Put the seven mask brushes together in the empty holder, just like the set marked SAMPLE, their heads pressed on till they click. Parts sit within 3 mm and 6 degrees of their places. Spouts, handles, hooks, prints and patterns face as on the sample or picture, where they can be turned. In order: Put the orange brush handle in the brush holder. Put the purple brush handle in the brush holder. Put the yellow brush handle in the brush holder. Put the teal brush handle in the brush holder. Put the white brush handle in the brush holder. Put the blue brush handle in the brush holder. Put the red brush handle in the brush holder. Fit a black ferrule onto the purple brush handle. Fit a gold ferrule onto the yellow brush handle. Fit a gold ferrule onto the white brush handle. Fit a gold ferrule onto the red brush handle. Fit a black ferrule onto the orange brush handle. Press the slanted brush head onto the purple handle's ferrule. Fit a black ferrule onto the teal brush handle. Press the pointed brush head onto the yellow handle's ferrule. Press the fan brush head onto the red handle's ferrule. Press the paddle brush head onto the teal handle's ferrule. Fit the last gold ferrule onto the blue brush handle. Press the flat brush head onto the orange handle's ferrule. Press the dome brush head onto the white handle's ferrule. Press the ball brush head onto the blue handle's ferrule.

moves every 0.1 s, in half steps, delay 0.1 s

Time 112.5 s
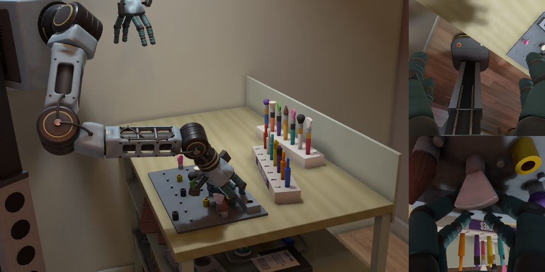C521 R512645528541584536435500576016t519484631i519516631m481517631r481485631e415585496 L440556633500600500579500438111t519566631i519434631m481434631r481566631e371512664

Rt500499500i500501500m500496500r500505500
Rm500496501r500505500
Rr500505500
Rm500496500r500505500
Rm500495500r500504500
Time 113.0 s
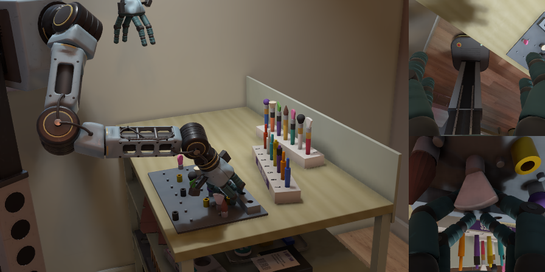C521 R512645528541584536435500576016t519485631i519516631m481511631r481492631e415585496 L440556633500600500579500438111t519566631i519434631m481434631r481566631e371512664

Rm500494500
Rm500495500
Rt500503499i500495498m500495497r500506497
Rt500507498i500489497m500491495r500511495
Rt500508498i500488496m500489494r500513494
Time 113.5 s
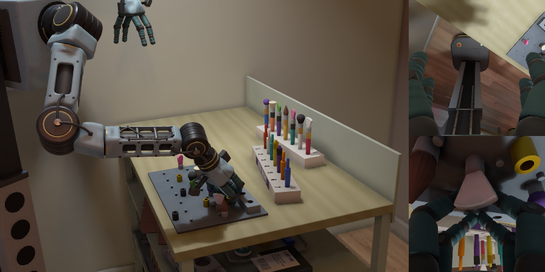C521 R512645528541584536435500576015t519485631i519516631m481507632r481494632e415585496 L440556633500600500579500438111t519566631i519434631m481434631r481566631e371512664

R498496500t500506498i500491497m500491496r500511495
R496478500t500504499i500494498m500493497r500509496
R498458502
R503438508500502500500t500502499i500496499m500496498r500506497
R508428519500506500500
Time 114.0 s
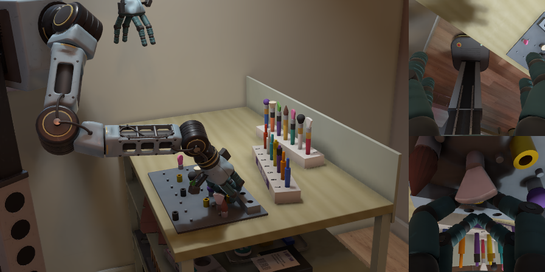C521 R512642528541584535435500576012t519486631i519514631m481507631r481495631e415584495 L440556633500600500579500438111t519566631i519434631m481434631r481566631e371512664

R523434546500512500500
R539444576500520500500
R549456597500526500500e561536542
R556460606500530498500e570542555
R556460610502530498500e577540564
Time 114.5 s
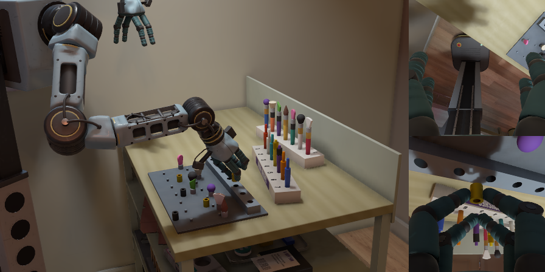C521 R518631538544584531442500581012t519486630i519514631m481508631r481495631e421585497 L440556633500600500579500438111t519566631i519434631m481434631r481566631e371512664

R558460610502530498500e584534569
R556460610502530498500e589528577
R556460610500530498500e590522583
R556460610500530498500t500503499i500495498m500494497r500507497e590516591
R556460610500530498500t500504499i500493498m500493497r500508497
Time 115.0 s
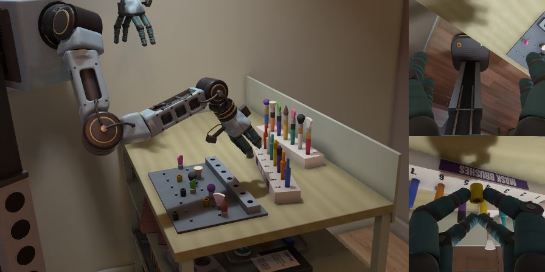C521 R530624560550584522460500592012t519486630i519514631m481508631r481495631e437592511 L440556633500600500579500438111t519566631i519434631m481434631r481566631e370512664

R556460610500530500500i500492497m500492496r500509496
R554460611500530500500t500505498i500491496m500491496r500510495
R554460609500530498500t500506497i500490496m500489495r500511494
R549464601502528498500
R539478582502522498500
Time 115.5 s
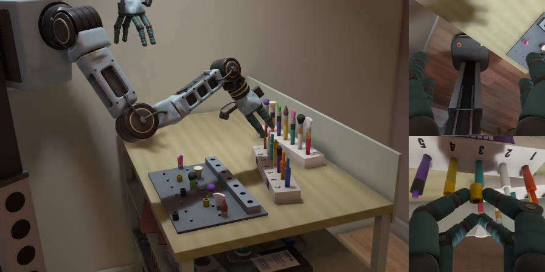C521 R542617582553584510480500598011t519486630i519513630m481508631r481496631e454592531 L440556633500600500579500438111t519566631i519434631m481434631r481566631e370512664

R527492561502516498500t500506498
R514500537
hold
Rt500505499i500492497m500491496r500509496
R498500500500500500500t500503500i500496499m500494498r500506498
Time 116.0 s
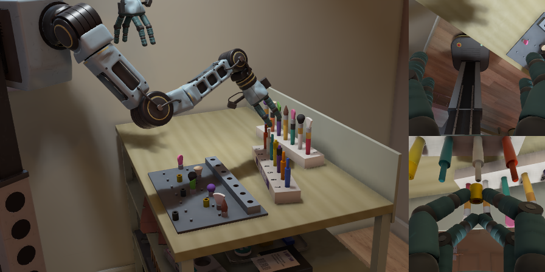C521 R548615594555584505491500600011t519486630i519513630m481508631r481496631e461589543 L440556634500600500579500438111t519566631i519434631m481434631r481566631e370512664

Rt500502500i500497499m500495498r500505498
hold
R496498500
R494500501
R492502501
R494506501
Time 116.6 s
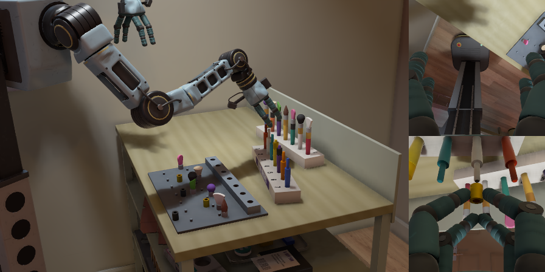C521 R548615594554584505491500600012t519486631i519514631m481508631r481496631e461589543 L440556633500600500579500438111t519566631i519434631m481434631r481566631e370512664

R496506500
R496506500
R496506500
R496508500
R496508498
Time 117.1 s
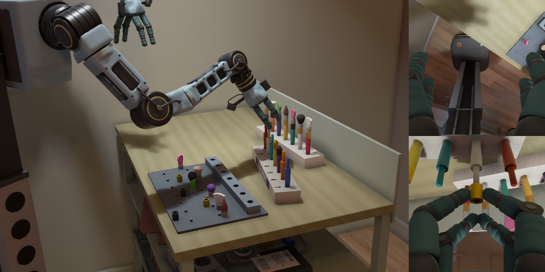C521 R547617594554584505491500600012t519486631i519514631m481508631r481496631e460589543 L440556633500600500579500438111t519566631i519434631m481434631r481566631e370512664

R496506498
R498506498
hold
Rt500503499
R498500500
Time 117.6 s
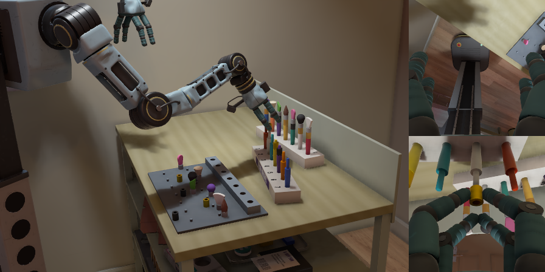C521 R547618594554584505491500600012t519486631i519514631m481508631r481496631e460589543 L440556633500600500579500438111t519566631i519434631m481434631r481566631e370512664

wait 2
Rt500501500i500498500m500497499r500503499
Rt500499500i500499500m500501500r500499500
Rt500498500i500502500m500502500r500498500
Rt500496500i500504500m500504500r500496500
Rt500492500i500509500m500511500r500487500
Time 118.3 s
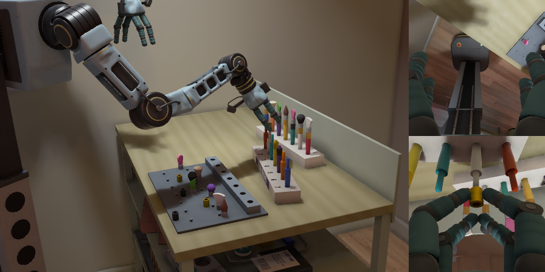C521 R547618594554584505491500600013t518485631i519514631m481509631r481494632e460589543 L440556633500600500579500438111t519566631i519434631m481434631r481566631e370512664

Rt500494500i500507500r500486500
Rt500498500i500503500
hold
hold
R502496500
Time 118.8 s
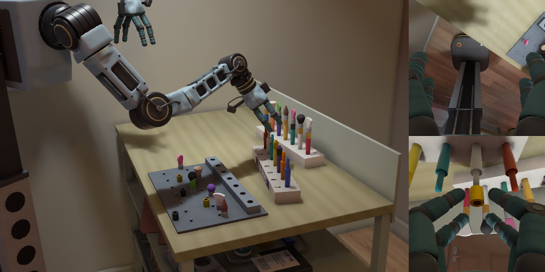C521 R547618594554584505491500600026t518479631i519521631m481520631r481481631e460590543 L440556633500600500579500438111t519566631i519434631m481434631r481566631e370512664

R504494500
hold
hold
hold
hold
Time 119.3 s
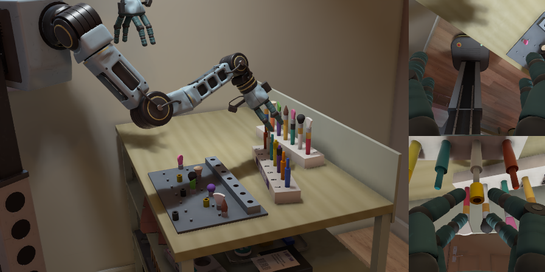C521 R548618594554584505491500600025t518480631i519521631m481520631r481480631e461589544 L440556633500600500579500438111t519566631i519434631m481434631r481566631e370512664

R494498499
R492498499
hold
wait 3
Rt500504500i500496500m500495500r500506500
hold
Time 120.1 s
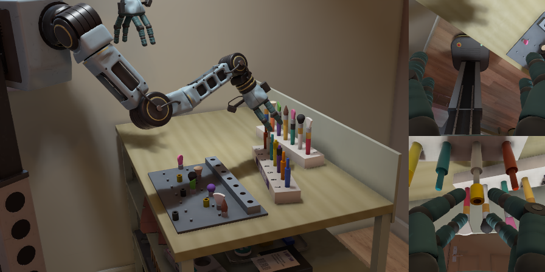C521 R548618594554584505491500600025t518480631i519521631m481520631r481480631e460589543 L440556633500600500579500438111t519566631i519434631m481434631r481566631e370512664

Rt500504500i500496500m500495500r500506500
Rt500504500i500496500m500495500r500506500
Rt500504500i500496500m500495500r500506500
Rt500504500i500496500m500495500r500506500
Rt500499500i500501500m500495500r500506500
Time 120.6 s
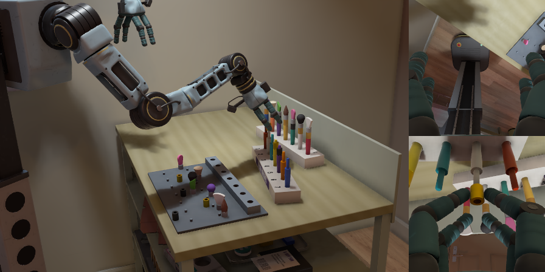C521 R548618594554584505491500600014t518485631i519516631m481513631r481488632e460589543 L440556633500600500579500438111t519566631i519434631m481434631r481566631e370512664

Rt500499500i500501500m500495500r500506500
Rm500495500
Rt500501500i500499500r500502500
Rt500514494i500479491m500481490r500520489
Rt500505500i500495500m500496499r500502499
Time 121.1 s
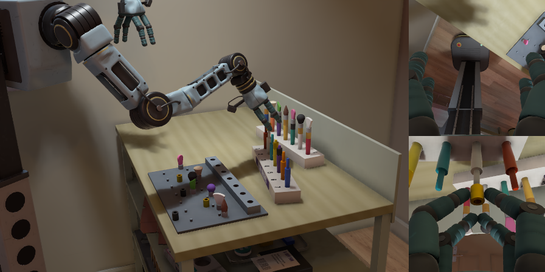C521 R548618594554584505491500600015t518485631i519516631m481508632r481494632e460589543 L440556633500600500579500438111t519566631i519434631m481434631r481566631e370512664

Rt500506498i500490497m500489495r500512495
Rt500518490i500472484m500471481r500529480
Rt500529481i500457467m500458463r500542462
Rt500531478i500455461m500456457r500544456
Rt500530480i500455462
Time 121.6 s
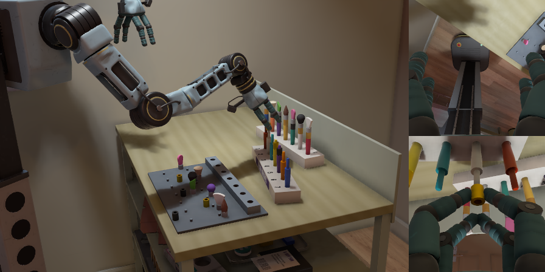C521 R548618594554584505491500600009t518489630i519513631m481505631r481496631e460589543 L440556633500600500579500438111t519566631i519434631m481434631r481566631e370512664

R496500498m500457458
Rt500529481
Ri500455461
hold
hold
R498502500
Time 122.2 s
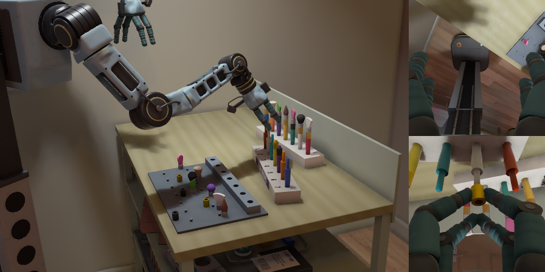C521 R547618594554584505491500600008t518490629i519513631m481505631r481496631e460590543 L440556633500600500579500438111t519566631i519434631m481434631r481566631e370512664

R498504500
R498506500
R498508500
R500510500
R500510500
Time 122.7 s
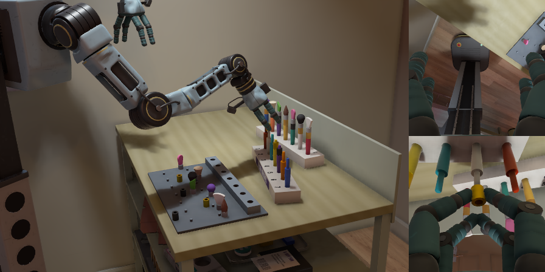C521 R547619594555584505491500600008t518490629i519513631m481505631r481496631e460589543 L440556633500600500579500438111t519566631i519434631m481434631r481566631e370512664

R500512500
R498514498
R498520498
R498526498
R500530500
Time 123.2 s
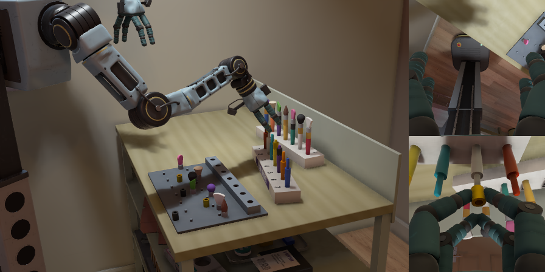C521 R548620594555584505491500600008t518490629i519513631m481505631r481496631e460590543 L440556633500600500579500438111t519566631i519434631m481434631r481566631e371512664

R500532500
R500534500
R500532498t501528482
R498526498
R498516498
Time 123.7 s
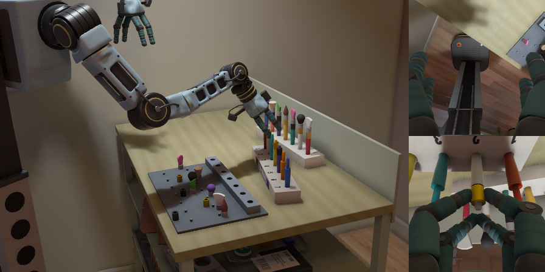C521 R548625594554584505491500600008t518489629i519513631m481505631r481496631e459590543 L440556633500600500579500438111t519566631i519434631m481434631r481566631e371512664

R496508498
R498504498
hold
R498504498
hold
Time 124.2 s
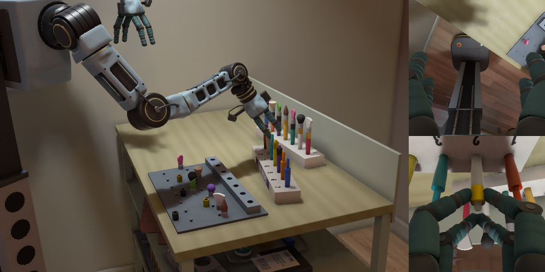C521 R548625594554584505491500600008t519489629i519513630m481505631r481496631e459590543 L440556634500600500579500438111t519566631i519434631m481434631r481566631e371512664

hold
hold
hold
R498498500
hold
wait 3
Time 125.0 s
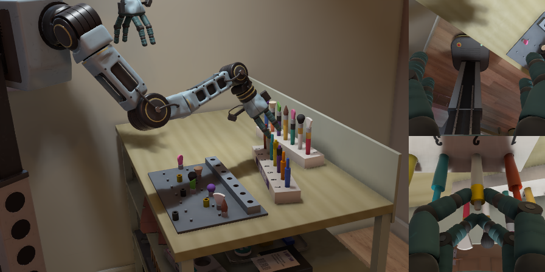C521 R548625594554584505491500600008t519489629i519513630m481505631r481496631e459590543 L440556633500600500579500438111t519566631i519434631m481434631r481566631e371512664

hold
Rm500458458r500543456
Rm500459458r500542456
Rt499521489i500464476m500468474r500533473
Rt500506497i500488495m500491494r500509494
Rt500499500i500501500m500505500r500495500
Rt501497500i500504500m500507500r500492500
Rt500495500i500505500m500510501r500490501
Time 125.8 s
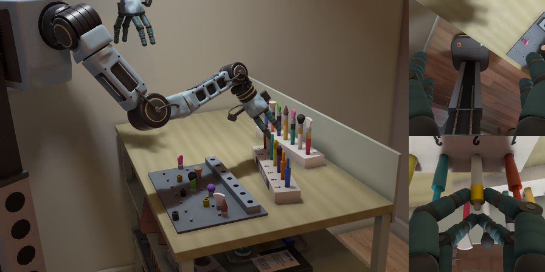C521 R548625594554584505491500600011t519487630i519514631m481507630r481495631e459590543 L440556633500600500579500438111t519566631i519434631m481434631r481566631e370512664

Rt500490501i500508500m500515501r500484501
Rm500511500
Rt500498501i500502500m500507500r500492500
R496492500
R496476498
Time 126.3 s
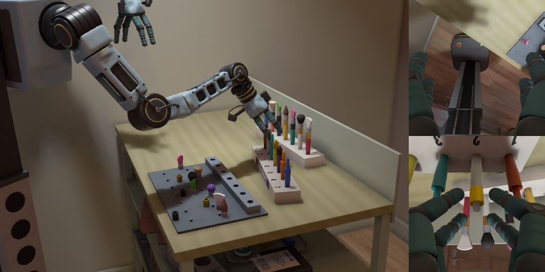C521 R548625594554584505491500600028t519478631i519522631m481521631r481478632e459590543 L440556633500600500579500438111t519566631i519434631m481434631r481566631e370512664

R493460495t500501500m500499500r500501499
R481446478500494502500
R467448457499486506500r500501500
R446468430499478510500
R432494409497472512500m500499500r500501500
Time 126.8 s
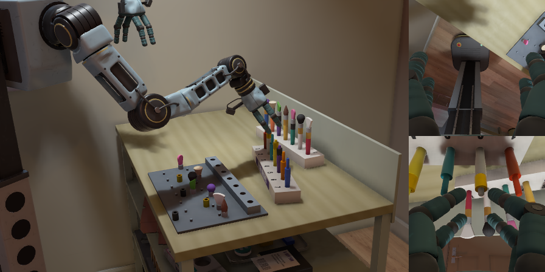C521 R546618592553584506489500599024t519480631i519521631m481521631r481479631e459590540 L440556634500600500579500438111t519566631i519434631m481434631r481566631e370512664

R420514396498468514500r500501500
R416522393496466515500e434510397
R413526391494466515500e427504401
R413528391494464515500e423496408
R413530391492464515500
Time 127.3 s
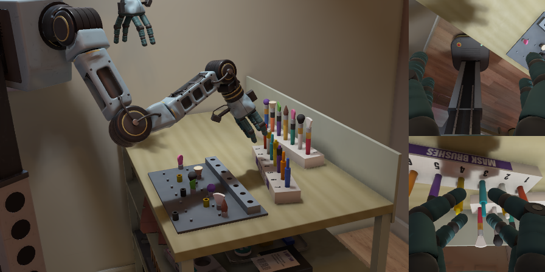C521 R531620573544589515468500595024t519480631i519521631m481520631r481480631e448593520 L440556633500600500579500438111t519566631i519434631m481434631r481566631e370512664

R413530391492466515500
R413530391492466515500
R414530391491466513500
R413530389491466513500e416468435
R412530391489466513500e417464443
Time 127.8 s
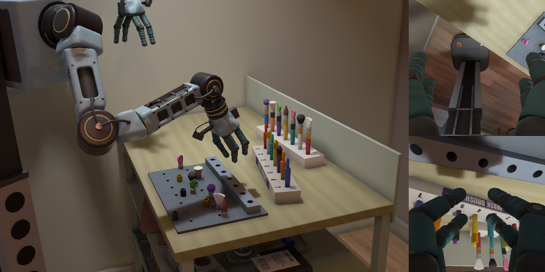C521 R514626552531593519447500585024t519480631i519521631m481520631r481480631e432589503 L440556633500600500579500438111t519566631i519434631m481434631r481566631e370512664

R414528393489466513500e420462448
R419526400489468511500
R430522415491474509500
R446516433493480507500
R467508459
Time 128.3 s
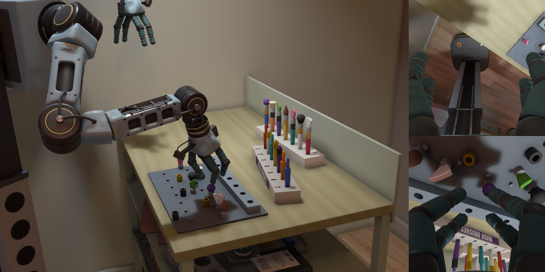C521 R498632531519596519429500571024t519480631i519521631m481520631r481480631e416582493 L440556633500600500579500438111t519566631i519434631m481434631r481566631e371512664

R482504480
hold
hold
hold
R496498502500496500500
R488498521500488500500
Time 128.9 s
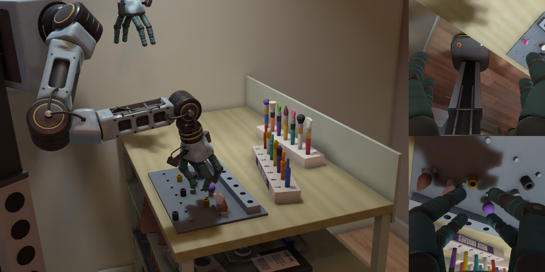C521 R494633526516597518426500567024t519480631i519521631m481520631r481480631e412579491 L440556633500600500579500438111t519566631i519434631m481434631r481566631e371512664

R477496545500474500500
R462494577500458500500
R451492602500442500500
R441492619500432500500e534500496
R438494628500428500500e546504501
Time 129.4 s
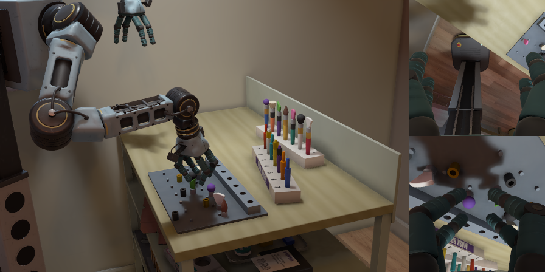C521 R489633536513597520414500551024t519480631i519521631m481520631r481480631e414578490 L440556633500600500579500438111t519566631i519434631m481434631r481566631e371512664

R436496628500428502500e559508506
R437500622502430502500e568510511
R447504600502440502500e562510513
R458506577502454500500
R473504547502470500500
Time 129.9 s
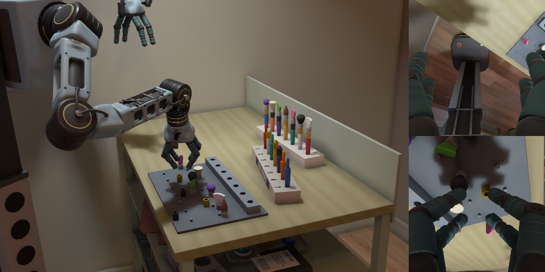C521 R478633561502597523400500507024t519480631i519521631m481520631r481480631e425580491 L440556633500600500579500438111t519566631i519434631m481434631r481566631e371512664

hold
hold
hold
R496498500500500500500
hold
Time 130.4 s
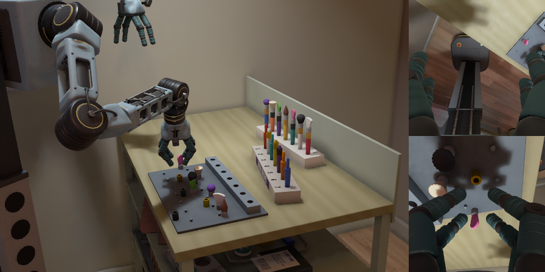C521 R474633566498597524400500494024t519480631i519521631m481520631r481480631e429580492 L440556633500600500579500438111t519566631i519434631m481434631r481566631e371512664

hold
R499512508
R499528512500502500500
R499546512
R499556506
R496556502
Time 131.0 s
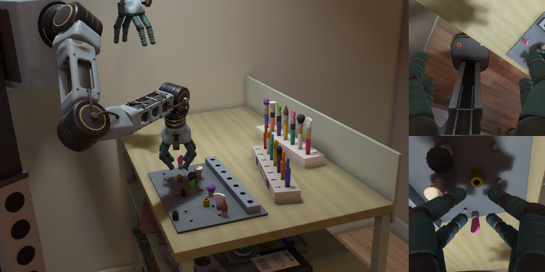C521 R475638568498597524400500494024t519480631i519521631m481520631r481480631e430581493 L440556633500600500579500438111t519566631i519434631m481434631r481566631e371512664

R496548500
R498532500
hold
hold
hold
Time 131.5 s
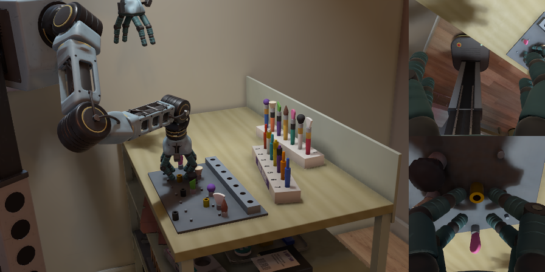C521 R475646568498597524400500495024t519480631i519521631m481520631r481480631e430583495 L440556633500600500579500438111t519566631i519434631m481434631r481566631e371512664

hold
R498498498
R498498496
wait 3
Rt500504500i500496500m500496500r500505500
hold
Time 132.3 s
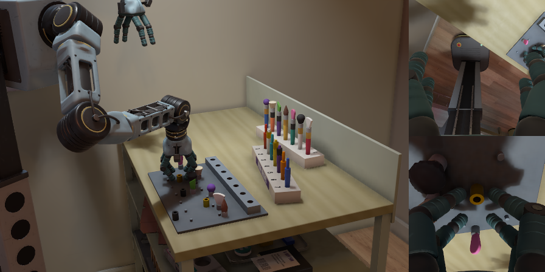C521 R475646568498597524400500495024t519480631i519521631m481520631r481480631e429582494 L440556633500600500579500438111t519566631i519434631m481434631r481566631e371512664

Rt500504500i500496500m500496500
Rt500504500i500496500m500496500r500505500
Rt500504500i500496500m500496500r500505500
Rt500504500i500496500m500496500
Rt500499500i500501500m500496500r500505500
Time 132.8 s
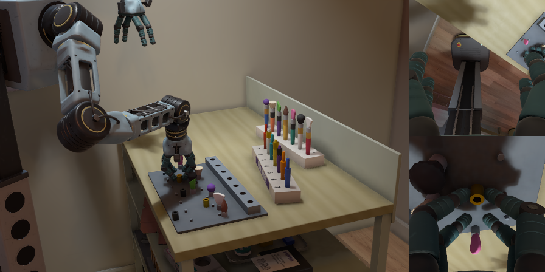C521 R475646568499597524400500495014t519486631i519516631m481515631r481486631e429582494 L440556633500600500579500438111t519566631i519434631m481434631r481566631e371512664

Ri500501500m500496500r500505500
Rm500496500r500505500
Rm500496500r500505500
Rm500496500r500504500
Rm500496500
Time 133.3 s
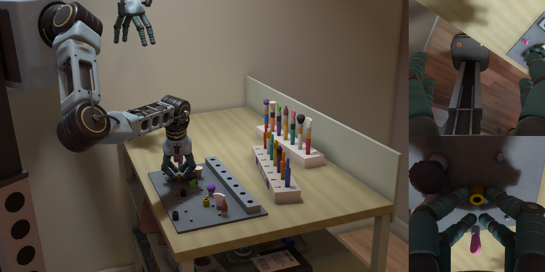C521 R475646568499597524400500495016t519485631i519516631m481509631r481493631e429582494 L440556633500600500579500438111t519566631i519434631m481434631r481566631e371512664

Ri500499500m500499500r500501500
Rt500504499i500494498m500495498r500506497
Rt500504500i500495500m500496500r500502500
Rt500502500i500498500
Rt500502499i500496499m500495498r500505498
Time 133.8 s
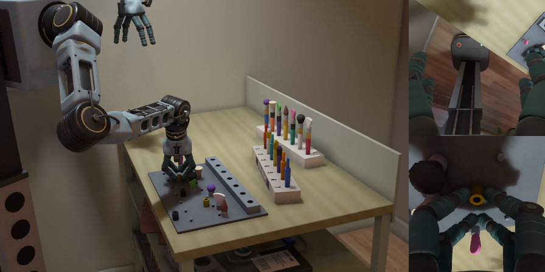C521 R475646568499597524400500495013t519486631i519515631m481507632r481494632e429582494 L440556633500600500579500438111t519566631i519434631m481434631r481566631e371512664

Rt500505498i500490496m500490495r500511495
R496496500t500506497i500488495m500489494r500513493
R496478500502500498500t500507497i500488495m500488494r500514493e496500498
R498456500e498498496
R509436505500504498500r500513494
